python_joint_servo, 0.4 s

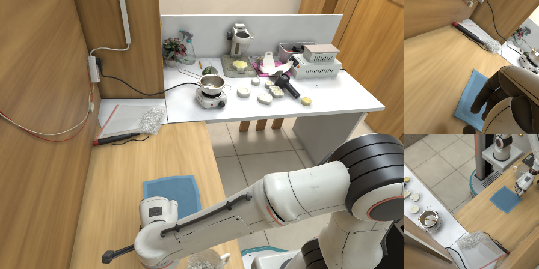R joints 10 7 127 -74 61 102, 486 -226 32, 1 -10 -99, 3 -99 10, 12, tips 24 43 154, 24 91 157, 8 61 105, -14 57 94, -30 55 85. Torso joints 348. Camera 433 153 809, -16 -70 -69, -98 17 5
arm.servo_j([0.171, 0.126, 2.220, -1.287, 1.065, 1.779])
arm.gripper.move(0.012)
arm.move_thumb(0.024, 0.043, 0.154)
arm.move_index(0.024, 0.091, 0.157)
arm.move_middle(0.008, 0.061, 0.105)
arm.move_ring(-0.014, 0.057, 0.094)
arm.move_little(-0.030, 0.055, 0.085)
torso.move(0.348)

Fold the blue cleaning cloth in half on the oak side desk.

arm.servo_j([0.182, 0.172, 2.205, -1.304, 1.037, 1.816])
arm.move_index(0.024, 0.090, 0.157)
arm.move_middle(0.008, 0.062, 0.106)
arm.move_little(-0.030, 0.055, 0.084)
